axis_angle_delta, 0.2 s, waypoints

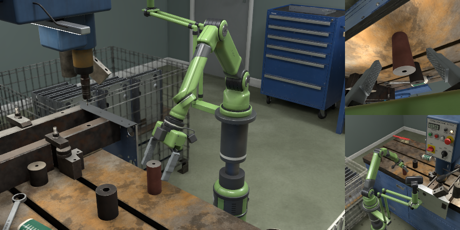R 535 72 80, 46 -10 -88, 22 98 0, 104. Camera 1301 859 736, -67 -63 -40, -68 73 -1

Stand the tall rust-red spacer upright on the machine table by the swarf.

position: 1.3 -0.2 -2.3; rotation: 0.23 -0.96 0.17 0.1
